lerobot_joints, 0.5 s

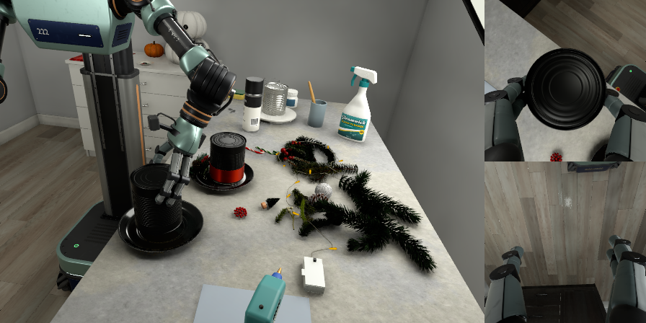R joints 25 0 83 0 -107 -90, 544 -237 -6, 0 0 -100, 0 100 0, 126, tips 0 -75 146, 12 74 147, -12 74 147. L joints 28 46 77 69 -93 30, 570 451 131, 30 -40 -87, -81 -58 -1, 94, tips 0 57 146, 12 -54 147, -12 -55 147. Torso joints 692. Camera 1108 673 505, -87 -9 -48, -13 99 7
{"right_j1.pos": 24.9, "right_j2.pos": 0.0, "right_j3.pos": 82.5, "right_j4.pos": 0.0, "right_j5.pos": -107.3, "right_j6.pos": -90.0, "right_grip.pos": 100, "right_thumb_x.pos": 0.0, "right_thumb_y.pos": -74.9, "right_thumb_z.pos": 145.6, "right_index_x.pos": 11.5, "right_index_y.pos": 73.6, "right_index_z.pos": 146.7, "right_middle_x.pos": -11.5, "right_middle_y.pos": 73.6, "right_middle_z.pos": 146.7, "left_j1.pos": 27.7, "left_j2.pos": 46.4, "left_j3.pos": 76.5, "left_j4.pos": 69.1, "left_j5.pos": -93.2, "left_j6.pos": 30.4, "left_grip.pos": 75, "left_thumb_x.pos": 0.0, "left_thumb_y.pos": 56.7, "left_thumb_z.pos": 145.7, "left_index_x.pos": 11.5, "left_index_y.pos": -54.5, "left_index_z.pos": 146.9, "left_middle_x.pos": -11.5, "left_middle_y.pos": -54.5, "left_middle_z.pos": 146.8, "t1.pos": 692.2}

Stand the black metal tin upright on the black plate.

{"right_j1.pos": 24.8, "right_j2.pos": 0.0, "right_j3.pos": 82.5, "right_j4.pos": 0.0, "right_j5.pos": -107.3, "right_j6.pos": -90.0, "right_grip.pos": 100, "right_thumb_x.pos": 0.0, "right_thumb_y.pos": -74.9, "right_thumb_z.pos": 145.6, "right_index_x.pos": 11.5, "right_index_y.pos": 73.6, "right_index_z.pos": 146.8, "right_middle_x.pos": -11.5, "right_middle_y.pos": 73.6, "right_middle_z.pos": 146.8, "left_j1.pos": 24.5, "left_j2.pos": 45.9, "left_j3.pos": 75.1, "left_j4.pos": 70.6, "left_j5.pos": -92.4, "left_j6.pos": 23.3, "left_grip.pos": 63, "left_thumb_x.pos": 0.0, "left_thumb_y.pos": 38.8, "left_thumb_z.pos": 146.0, "left_index_x.pos": 11.5, "left_index_y.pos": -40.0, "left_index_z.pos": 147.1, "left_middle_x.pos": -11.5, "left_middle_y.pos": -40.1, "left_middle_z.pos": 147.1, "t1.pos": 692.2}
